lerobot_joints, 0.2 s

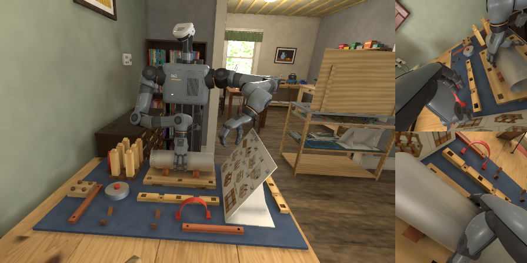R joints 20 16 -60 109 10 -95 66, 401 41 809, -34 1 -94, 94 4 -34, 96, tips 17 -24 116, 31 120 114, 6 119 118, -19 119 114. L joints 41 82 -40 109 112 -60 -43, 541 262 995, 1 -1 -100, -33 95 -1, 45, tips 17 -16 124, 26 -77 125, 6 -77 125, -15 -77 121. Torso joints 680. Base. Camera 1332 159 1322, -94 -5 -34, -7 100 5
{"right_j1.pos": 19.8, "right_j2.pos": 16.1, "right_j3.pos": -59.7, "right_j4.pos": 109.3, "right_j5.pos": 10.2, "right_j6.pos": -95.2, "right_j7.pos": 65.8, "right_grip.pos": 100, "right_thumb_x.pos": 17.0, "right_thumb_y.pos": -24.5, "right_thumb_z.pos": 116.4, "right_index_x.pos": 30.7, "right_index_y.pos": 120.1, "right_index_z.pos": 114.3, "right_middle_x.pos": 5.6, "right_middle_y.pos": 119.0, "right_middle_z.pos": 117.8, "right_ring_x.pos": -19.2, "right_ring_y.pos": 118.8, "right_ring_z.pos": 113.7, "left_j1.pos": 41.2, "left_j2.pos": 82.3, "left_j3.pos": -40.2, "left_j4.pos": 108.8, "left_j5.pos": 111.9, "left_j6.pos": -59.8, "left_j7.pos": -43.0, "left_grip.pos": 46, "left_thumb_x.pos": 16.5, "left_thumb_y.pos": -16.0, "left_thumb_z.pos": 123.6, "left_index_x.pos": 26.2, "left_index_y.pos": -76.8, "left_index_z.pos": 125.3, "left_middle_x.pos": 5.6, "left_middle_y.pos": -77.3, "left_middle_z.pos": 124.9, "left_ring_x.pos": -15.3, "left_ring_y.pos": -77.1, "left_ring_z.pos": 120.7, "t1.pos": 679.7, "forward.pos": 0.0, "left.pos": 0.0, "turn_left.pos": 0.0}

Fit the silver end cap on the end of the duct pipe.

{"right_j1.pos": 20.5, "right_j2.pos": 15.7, "right_j3.pos": -58.7, "right_j4.pos": 111.5, "right_j5.pos": 10.9, "right_j6.pos": -98.2, "right_j7.pos": 65.5, "right_grip.pos": 100, "right_thumb_x.pos": 16.9, "right_thumb_y.pos": -24.7, "right_thumb_z.pos": 116.3, "right_index_x.pos": 30.8, "right_index_y.pos": 117.4, "right_index_z.pos": 116.3, "right_middle_x.pos": 5.6, "right_middle_y.pos": 118.9, "right_middle_z.pos": 117.8, "right_ring_x.pos": -18.8, "right_ring_y.pos": 118.7, "right_ring_z.pos": 113.8, "left_j1.pos": 41.2, "left_j2.pos": 82.4, "left_j3.pos": -40.1, "left_j4.pos": 108.8, "left_j5.pos": 111.9, "left_j6.pos": -59.8, "left_j7.pos": -43.0, "left_grip.pos": 46, "left_thumb_x.pos": 17.2, "left_thumb_y.pos": -15.4, "left_thumb_z.pos": 123.6, "left_index_x.pos": 26.0, "left_index_y.pos": -76.8, "left_index_z.pos": 125.3, "left_middle_x.pos": 5.6, "left_middle_y.pos": -78.0, "left_middle_z.pos": 124.8, "left_ring_x.pos": -15.4, "left_ring_y.pos": -76.9, "left_ring_z.pos": 120.7, "t1.pos": 679.8, "forward.pos": 0.0, "left.pos": 0.0, "turn_left.pos": 0.0}
